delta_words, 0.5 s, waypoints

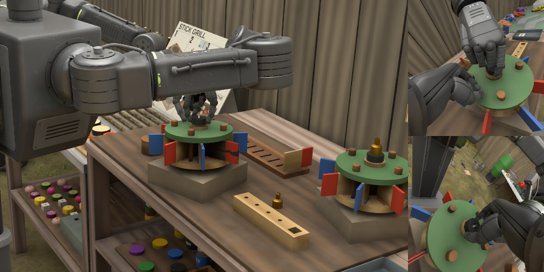R 5 531 1500, 0 100 0, -99 0 13, 19, tips 16 18 105, 12 61 106, 6 38 53, -8 36 47, -19 35 43. L -24 551 1554, 2 91 -42, -100 1 -1, 0, tips 16 -32 103, 14 -46 103, 6 -37 60, -8 -34 54, -18 -33 48. Base. Camera 705, 1 36 93, 100 -3 0

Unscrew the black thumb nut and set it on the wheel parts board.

R right 2 cw 41 open 10t498493500i501507500m500499506r500499503l500499502 L left 1 down 9 near 1 tipleft 1 open 6t497506502i499493502m500500500r500500500l500500500 B500500500
